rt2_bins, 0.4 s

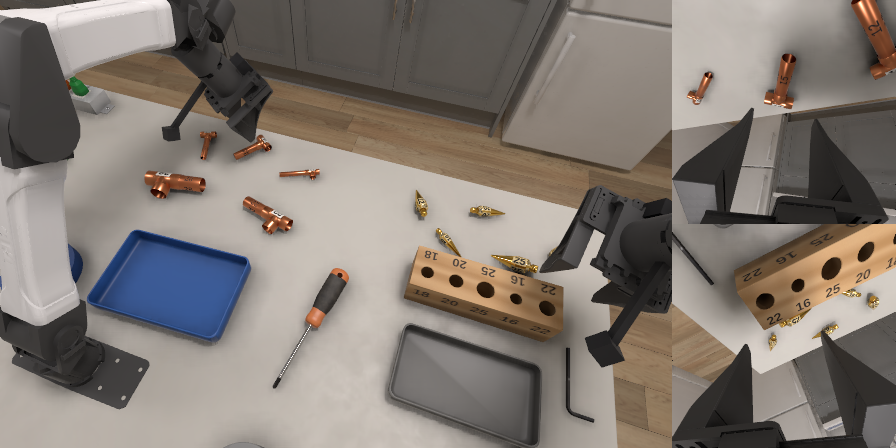R 352 -329 128, 35 18 -92, 13 96 24, 75. L 532 258 61, 33 -31 -89, 61 79 -5, 62. Camera 58 -100 579, 52 17 -84, 33 -95 0

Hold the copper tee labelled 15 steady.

0 128 128 128 128 128 128 0 131 122 118 131 126 125 44
